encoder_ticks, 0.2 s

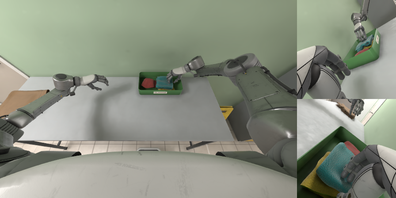R joints 72 38 -125 44 12 58 56, 709 -201 860, 0 19 -98, 0 98 19, 31, tips 15 27 134, 25 74 135, 7 74 135, -11 74 132. L joints 20 61 -36 76 -43 49 87, 602 339 921, 21 -39 -90, -42 79 -44, 51, tips 13 -17 134, 24 -84 135, 6 -84 135, -12 -84 132. Torso joints 811. Base. Head 0 57. Camera 126 1 1496, 54 0 -84, 0 -100 0
2863,2485,629,2550,2188,2708,2683,31,15,27,134,25,74,135,7,74,135,-11,74,132,2273,2738,1642,2909,1560,2606,3035,51,13,-17,134,24,-84,135,6,-84,135,-12,-84,132,811,0,0,2048,2048,2699

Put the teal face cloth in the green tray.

2880,2490,613,2567,2169,2686,2700,30,15,27,134,25,75,135,7,74,135,-11,74,132,2273,2738,1642,2909,1560,2606,3035,51,13,-17,134,24,-84,135,6,-84,135,-12,-84,132,811,0,0,2048,2050,2699
